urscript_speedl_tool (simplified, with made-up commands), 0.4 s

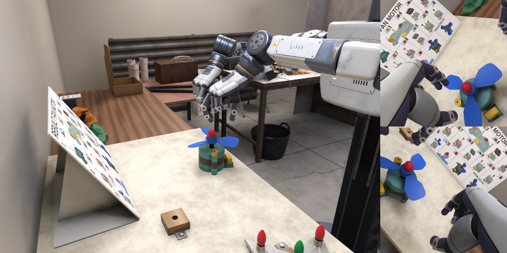R 57 302 939, -1 100 -1, -73 -1 -68, 27, tips 15 18 125, 15 76 126, 6 44 74, -10 40 66, -21 39 60. L 87 278 749, 0 100 1, 100 0 -1, 47, tips 15 -16 125, 23 -78 126, 6 -79 126, -10 -41 64, -22 -40 58. Base. Camera 462, -1 38 92, 100 2 0

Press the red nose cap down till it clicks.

right: speedl(in_tool([0.000, 0.000, 0.000, 0.00, 0.00, 0.00]), a=5)
right: rq_move(184)
right: set_thumb([0.000, 0.000, 0.000])
right: set_index([0.000, 0.000, 0.000])
right: set_middle([0.000, 0.000, 0.000])
right: set_ring([0.000, 0.000, 0.000])
right: set_little([0.000, 0.000, 0.000])
left: speedl(in_tool([-0.158, 0.132, -0.073, 0.00, 0.00, -0.09]), a=5)
left: rq_move(68)
left: set_thumb([0.001, 0.004, 0.000])
left: set_index([0.000, -0.007, -0.001])
left: set_middle([0.000, -0.005, -0.001])
left: set_ring([0.000, 0.000, 0.006])
left: set_little([-0.001, 0.001, 0.003])
set_base([0.000, 0.000, 0.000])
